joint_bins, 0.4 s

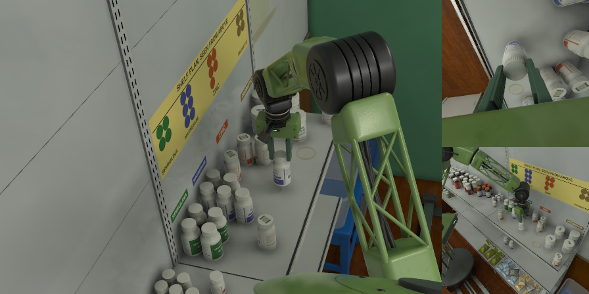R joints 6 31 97 0 53 33, 843 -80 108, 0 0 -100, 63 78 0, 36. Torso joints 616. Base. Camera -299 449 1145, 75 -24 -61, -38 -92 -11

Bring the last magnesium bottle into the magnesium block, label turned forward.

119 125 133 127 125 42 73 128 128 128 128
